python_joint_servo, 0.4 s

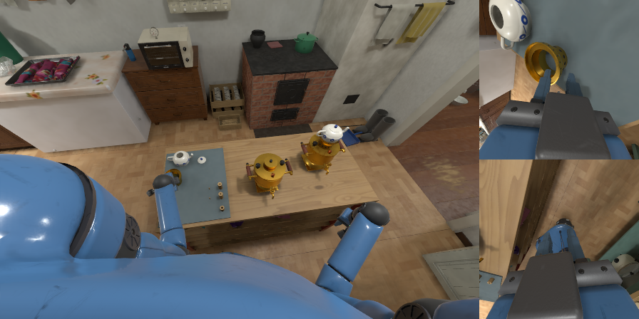R joints 26 -5 112 0 -103 5, 385 -364 170, 7 -3 -100, -52 -85 -1, 32. L joints 37 -5 94 0 -61 -90, 423 475 94, 38 29 -88, -70 -53 -48, 32. Torso joints 832. Base. Head 14 56. Camera 100 18 947, 55 14 -83, 25 -97 0
right.servo_j([0.453, -0.080, 1.957, -0.002, -1.801, 0.094])
right.gripper.move(0.032)
left.servo_j([0.648, -0.084, 1.641, 0.001, -1.062, -1.566])
left.gripper.move(0.032)
torso.move(0.832)
base.move(0.000, 0.000, 0.000)
head.move(0.251, 0.971)

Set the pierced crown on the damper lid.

left.servo_j([0.650, -0.044, 1.543, 0.002, -1.004, -1.569])
